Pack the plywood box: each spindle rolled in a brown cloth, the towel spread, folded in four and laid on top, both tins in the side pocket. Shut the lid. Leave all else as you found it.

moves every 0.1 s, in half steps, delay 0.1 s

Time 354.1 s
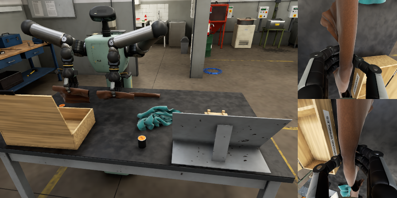C528 R366629526497597474511526596020t500483643i523520647m500521647r477521647e304537572 L439634518496596473487473405018t500516643i523478646m500480646r477481646e510540540

B504487499
B504487499
B504488499
B504488499
B504488499
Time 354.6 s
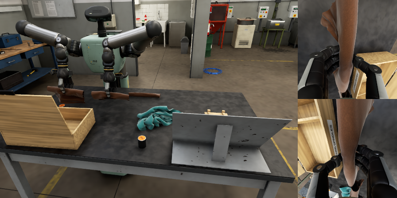C528 R359629525497597474512526596020t500483643i523520647m500521647r477521647e296537572 L431634517496596473487473405018t500516643i523478646m500480646r477481646e502540539

B503489500
B503490500
B503490499
B503491499
B503491500
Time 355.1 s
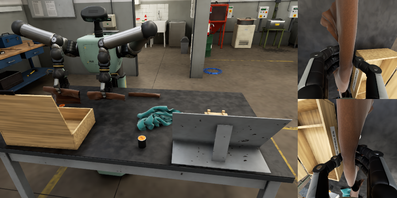C528 R353629524497597474512526596020t500483643i523520647m500521647r477521647e291537571 L425634516496596473487473405018t500516643i523478646m500480646r477481646e497540538

B503492500
B503492499
B502493499
B502494500
B502495500
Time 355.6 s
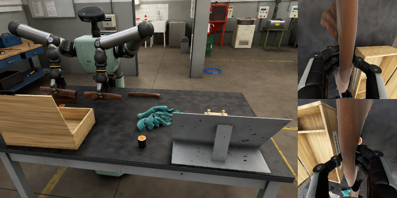C528 R348629523497597474512526596020t500483643i523520647m500521647r477521647e286537571 L420634515496596473487473405018t500516643i523478646m500480646r477481646e492540537

B501495500
B501495500
B501496499
B501497499
B501497500
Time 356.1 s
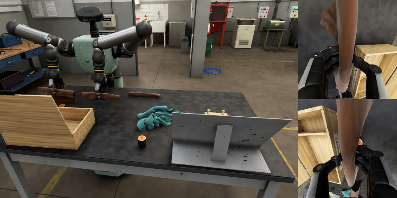C528 R345629523497597474512526596020t500483643i523520647m500521647r477521647e284537571 L417634515496596473487473405018t500516643i523478646m500480646r477481646e489540536

hold
hold
hold
hold
hold
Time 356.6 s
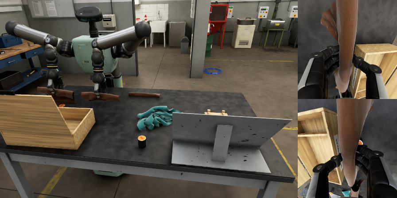C528 R345629523497597474512526596020t500483643i523520647m500521647r477521647e283537570 L417634515496596473487473405018t500516643i523478646m500480646r477481646e489540536

hold
hold
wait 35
R502490496
R502484484
R505478473
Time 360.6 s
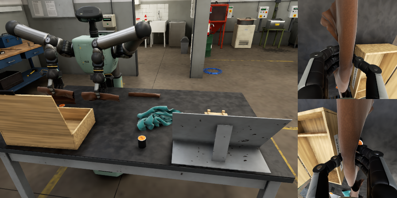C528 R345628522497597474512526596020t500484643i523520647m500521647r477521647e284536570 L417634515496596473487473405018t500516643i523478646m500480646r477481646e489540536

R507474463
R511472451
R515474442
R519480436
R522484433
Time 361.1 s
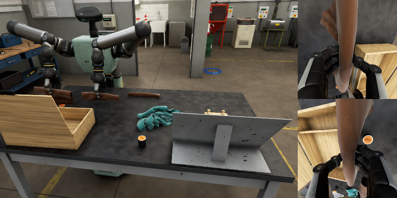C528 R347623508497597475512525596020t500484643i523520647m500521647r477521647e291535565 L417634515496596473487473405018t500516643i523478646m500480646r477481646e489540536

R523488434e546500468
R525492433497498500500e549500468
R526496434e552506465
R527498436500500500500e555512462
R530506439e561516462
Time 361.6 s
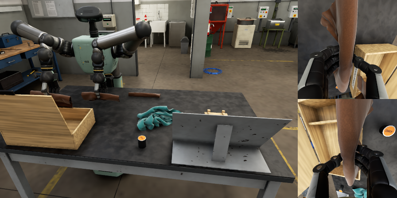C528 R354622489497597475511525596020t500484643i523520647m500521647r477521647e304537555 L417634515496596473487473405018t500516643i523478646m500479646r477481646e489540536

R534510440501500499500e563518462
R536516445e566524462
R536516447501500499500e566528465
R528528457503500500500e560534468
R521534467503500500500e549534473
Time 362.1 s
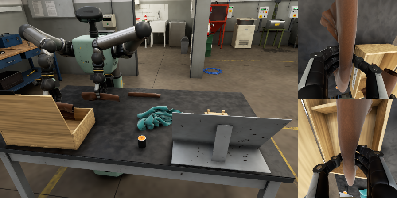C528 R363627473497597478512522597020t500484643i523520647m500521647r477521647e321543546 L417634514496596473487473405018t500516643i523478646m500479646r477481646e489540536

R512540481504500499500e533536477
R505540490e520534481
R502536496501500499500e516528485
R501530499501500499500e516524488
R500520500501500499500e510520490
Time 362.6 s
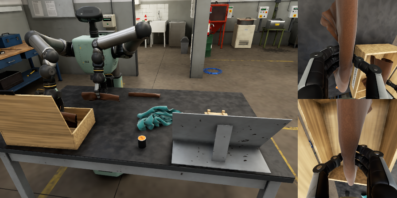C528 R366639468498598481511519598020t500484643i523520647m500521647r477521647e327551542 L417634514496596473487473405018t500516643i523478646m500479646r477481646e489540536

R499512501501500499500e509516492
R498504504e509508495
hold
hold
R498492504
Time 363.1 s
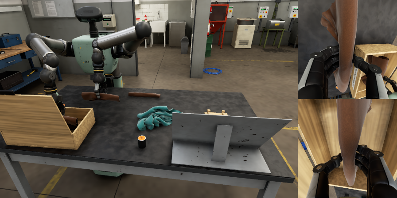C528 R366643467498598482512518598020t500484643i523520647m500521647r477521647e327552541 L417634514496596473487473405018t500516643i523478646m500479646r477481646e489540536

hold
hold
hold
R496492504
hold
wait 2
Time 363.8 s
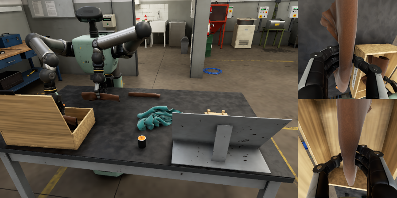C528 R366642467498598482512518598020t500483643i523520647m500521647r477521647e327552541 L417634514496596473487473405018t500516643i523478646m500479646r477481646e489540536

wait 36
R500500503
R499508501
R497516500499500501500
R497520497497500500500
R499524499
R497526503
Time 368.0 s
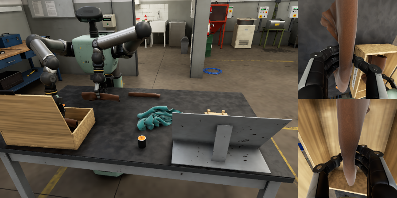C528 R366647466498598481511519598020t500483643i523520647m500521647r477521647e327556540 L417634514496596473487473405018t500516643i523478646m500479646r477481646e489540536

R498524504
R500522508503500500500
R500520514504500499500
R499518517507500499500
R499514520507500499500
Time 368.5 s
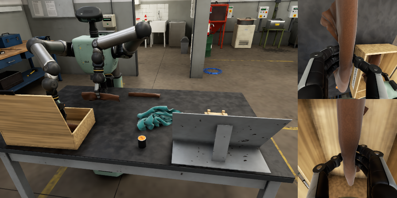C528 R366655467498599484511516598020t500483643i523520647m500521647r477521647e327560538 L417634514496596473487473405018t500516643i523478646m500479646r477481646e489540536

R502510520510500499500
R501506521510500499500
R502504523510500499500
R501504524511500498500
R499504525511500498500
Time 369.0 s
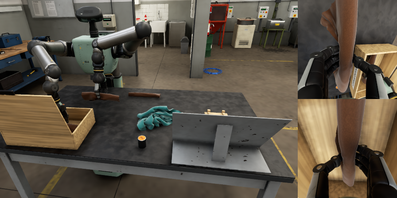C528 R367659472499600493512507599020t500483643i523520647m500521647r477521647e329562538 L417634514496596473487473405018t500516643i523478646m500479646r477481646e489540536

R499502525513500499500
R501500524513500499500
R502500523511500498500
R501498521510500499500
R499498517507500499500
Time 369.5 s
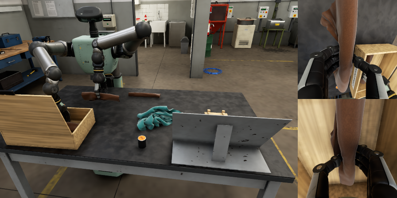C528 R367661478501600504512496599020t500483643i523520647m500521647r477521647e331564537 L417634514496596473487473405018t500516643i523478646m500479646r477481646e489540536

R500498514506500500500
R498496513504500499500
R498496510504500499500
hold
hold
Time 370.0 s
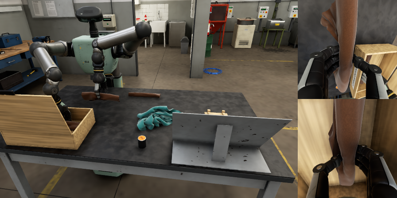C528 R367662480501600509512491599020t500483643i523520647m500521647r477521647e332565537 L417634514496596473487473405018t500516643i523478646m500479646r477481646e489540536

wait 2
R498496504
R498500504
R498502504
R498502504
R498494504
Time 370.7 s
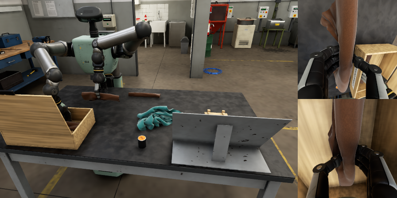C528 R367662480501600509512491599020t500484643i523520647m500521647r477521647e332565537 L417634515496596473487473405018t500516643i523478646m500479646r477481646e489540536

hold
hold
hold
hold
hold
hold
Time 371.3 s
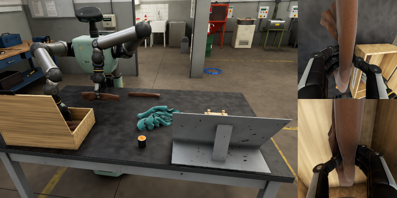C528 R367662480501600509512491599020t500484643i523520647m500521647r477521647e332565537 L417634514496596473487473405018t500516643i523478646m500479646r477481646e489540536

R497498503t500516493i500489496m500489496r500489496
R499500501t500499499i500501499m500500499r500500499
R499498501t500486502i500509500m500509500r500508500
Rt500483502i500511500m500510500r500510500
R497500500t500482502i500510500m500510500r500509500
Rt500483502i500505500m500505500r500505500
Rt500485502i500501500m500501500r500501500
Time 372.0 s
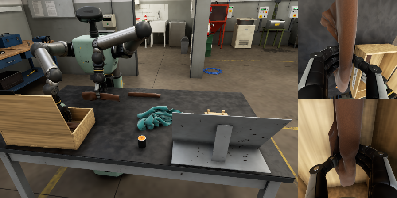C528 R367662480501600509512491599041t500473644i523531647m500532647r477531647e332565537 L417634515496596473487473405018t500516643i523478646m500479646r477481646e489540536

Rt500486502m500499500
R497504503500500500500t500488501
R497504503t500489501
hold
hold
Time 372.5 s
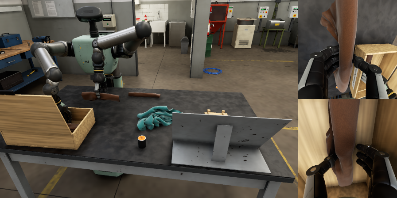C528 R367662480501600508512492599049t500465644i523531647m500531647r477531647e332565537 L417634515496596473487473405018t500516643i523478646m500479646r477481646e489540536

R497494503
R497480503500500500500t500494502
R497462503497500500500t500500501
R497444503496500501500t500507500
R496428501496500501500t500508499
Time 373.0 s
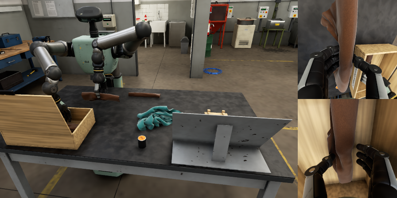C528 R367656479501600507512493599054t500460646i523531647m500531647r477531647e331560538 L417634514496596473487473405018t500516643i523478646m500479646r477481646e489540536

R496418498496500501500
R486416502494500500500
R473422509494500500500e481446521
R451432518496500501500e464442529
R435442528496500501500e445450532
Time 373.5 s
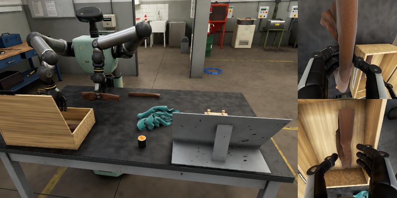C528 R363636479500600502512498599048t500467645i523531647m500531647r477531647e325546544 L417634514496596473487473405018t500516643i523478646m500479646r477481646e489540536

R431456540e428464535
R432470550497502500500e424474536
R436482560e418482538
R438490569500502500500e420488540
R440494573e424492544
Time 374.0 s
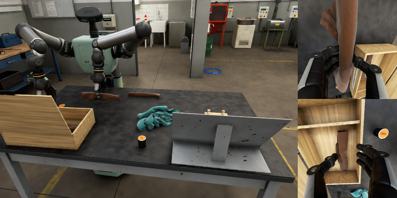C528 R346627492500600499513501599047t500467645i523531647m500531647r477531647e303538555 L417633515496596473487473405018t500516643i523478646m500479646r477481646e489540536

R441496575501502499500e425496549
R441496575
R441496575501502501500
R444496569501504501500
R450496561
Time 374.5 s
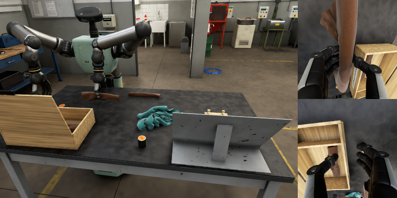C528 R330627511500600499515501599047t500467645i523531647m500531647r477531647e283538570 L417634515496596473487473405018t500516643i523478646m500479646r477481646e489540536

R460498551e465494544
R466498543e479484542
R475498535500502500500e485490531
R482498525e488498519
R491498514
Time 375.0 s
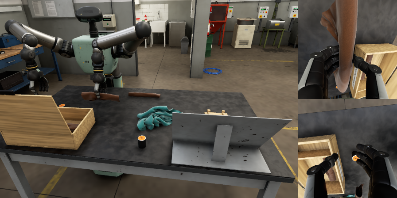C528 R320626523500600499516501599047t500467645i523531647m500531647r477531647e275536581 L417633515496596473487473405018t500516643i523478646m500479646r477481646e489540536

hold
hold
hold
hold
hold
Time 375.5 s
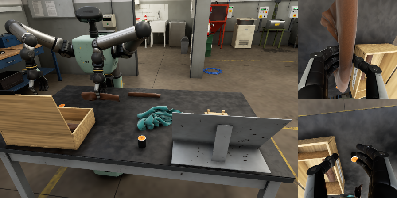C528 R320626524500600499516501599047t500467645i523531647m500531647r477531647e275536581 L417634515496596473487473405018t500516643i523478646m500479646r477481646e489540536

R503498503
hold
hold
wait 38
L496488498
L492482491e489482505
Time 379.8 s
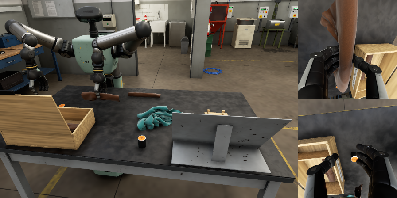C528 R320626524500600499516501599047t500467645i523531647m500531647r477531647e275536581 L417633514496596473487473405018t500516643i523478646m500479646r477481646e489540536

L485474484501498499500e481468509
L479470478e476474506
L473466471e472482499
L467468462500498500500e466486493
L459474456e458490487
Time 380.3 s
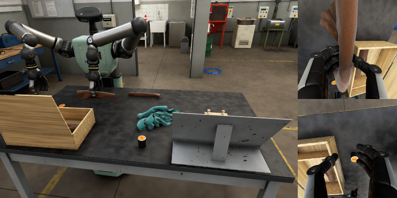C528 R320626524500600499516501599047t500467645i523531647m500531647r477531647e275536581 L410626507497596474488474404018t500516643i523478646m500479646r477481646e482534537

L453482453500502500500e448496483
L449488452e445500480
L446490452499502501500e443504480
L446492452e440506483
L448492450497502500500e440506485
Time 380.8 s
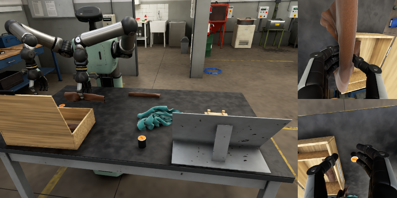C528 R320626524500600499516501599047t500467645i523531647m500531647r477531647e275536581 L396624493497597474487474404018t500516643i523478646m500479646r477481646e467534532

L448494450497502500500e440508485
L448494450497502503500e438510487
L451500450497502503500e438514487
L452506449496502501500e435518487
R501498501 L452510449e437528485
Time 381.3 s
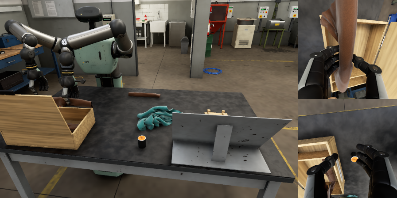C528 R320626524500600499516501599047t500467645i523531647m500531647r477531647e275536581 L382625478496596472485472405018t500516643i523478646m500479646r477481646e451537529

L452512449496502501500e435536484
L453514450e437534488
L455516452496502501500e435534492
L462522456e439536494
L470528462496500501500e449536496
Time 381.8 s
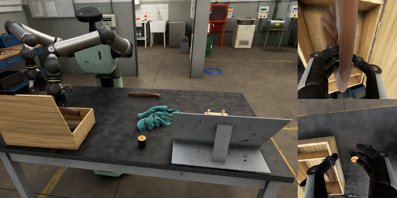C528 R319626524500600499516501599047t500467645i523531647m500531647r477531647e275536581 L369631464495596471484470406018t500515643i523478646m500479646r477481646e434546526

L481532471493500501500
L489536483
L495532489496500501500
L497526491496500501500
L500520494
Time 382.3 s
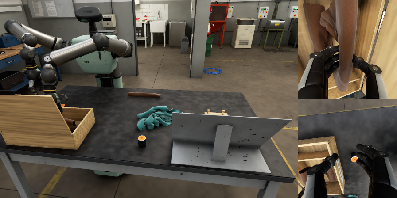C528 R320626524500600499516501599047t500467645i523531647m500531647r477531647e275536581 L365641458494594467484467407018t500515643i523478646m500479646r477481646e428554525

L500512497
hold
L503496503
hold
hold
